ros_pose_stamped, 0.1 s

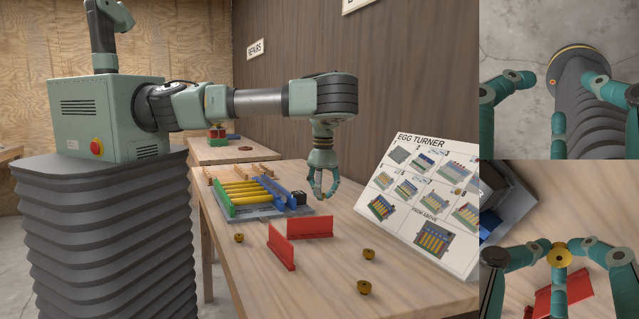R 391 -483 81, 0 0 -100, -46 -89 0, 20, tips 0 -18 146, 15 9 146, -16 9 146. L 339 301 164, 0 0 -100, 78 -63 0, 54, tips 0 35 147, 31 -18 147, -31 -18 147. Base. Camera -498 -728 387, 83 51 -21, 52 -86 -2
right_pose: {position: {x: 0.3908, y: -0.4827, z: 0.0806}, orientation: {x: -0.971, y: 0.237, z: 0.000, w: 0.001}}
right_gripper: {position: 0.0203}
right_thumb: {thumb_x: 0.0000, thumb_y: -0.0176, thumb_z: 0.1460}
right_index: {index_x: 0.0155, index_y: 0.0092, index_z: 0.1461}
right_middle: {middle_x: -0.0163, middle_y: 0.0093, middle_z: 0.1459}
left_pose: {position: {x: 0.3394, y: 0.3010, z: 0.1637}, orientation: {x: -0.903, y: -0.430, z: 0.001, w: 0.001}}
left_gripper: {position: 0.0544}
left_thumb: {thumb_x: 0.0000, thumb_y: 0.0346, thumb_z: 0.1468}
left_index: {index_x: 0.0307, index_y: -0.0178, index_z: 0.1467}
left_middle: {middle_x: -0.0305, middle_y: -0.0181, middle_z: 0.1466}
base: {forward: 0.0000, left: 0.0000, turn_left: 0.000}

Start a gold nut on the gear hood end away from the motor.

right_pose: {position: {x: 0.3960, y: -0.4763, z: 0.0826}, orientation: {x: -0.976, y: 0.218, z: 0.001, w: 0.001}}
right_gripper: {position: 0.0056}
right_thumb: {thumb_x: 0.0000, thumb_y: -0.0020, thumb_z: 0.1386}
right_index: {index_x: -0.0036, index_y: -0.0025, index_z: 0.1342}
right_middle: {middle_x: 0.0029, middle_y: -0.0022, middle_z: 0.1346}
left_pose: {position: {x: 0.3396, y: 0.3013, z: 0.1636}, orientation: {x: -0.903, y: -0.430, z: 0.000, w: 0.001}}
left_thumb: {thumb_x: 0.0000, thumb_y: 0.0345, thumb_z: 0.1469}
left_index: {index_x: 0.0299, index_y: -0.0176, index_z: 0.1460}
left_middle: {middle_x: -0.0302, middle_y: -0.0179, middle_z: 0.1465}
